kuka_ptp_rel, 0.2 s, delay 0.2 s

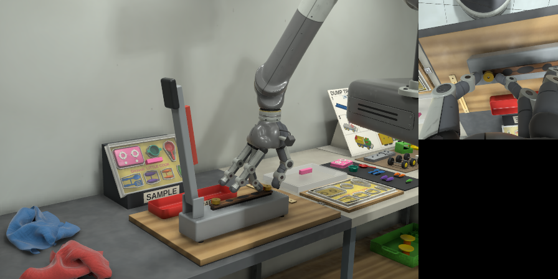R joints 4 57 28 109 134 -33 152, 529 163 115, 0 0 -100, -17 99 0, 30, tips 0 -28 175, 30 122 159, 0 26 178, -30 123 159. Torso joints 959. Camera -691 689 543, 93 -27 -23, -28 -96 1

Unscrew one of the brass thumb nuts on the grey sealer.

PTP_REL {A1 0.53, A2 0.24, A3 0.67, A4 0.06, A5 -0.87, A6 -0.45, A7 -2.50}
GRIP(18.4)
SET_thumb({thumb_x 0.0, thumb_y 2.5, thumb_z 0.0})
SET_middle({middle_x 0.0, middle_y -2.9, middle_z 0.0})
